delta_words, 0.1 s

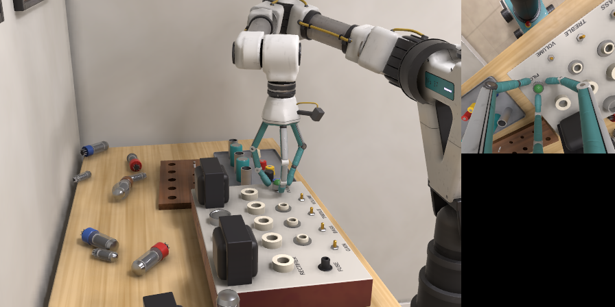R 106 486 1138, 0 100 0, -82 0 -57, 38, tips 0 -25 200, 22 12 199, -22 13 199. Base. Camera 570, 0 34 94, 100 1 0

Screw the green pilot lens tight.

R right 0 ccw 4 close 1t500500500i500500500m501500500 B500500500
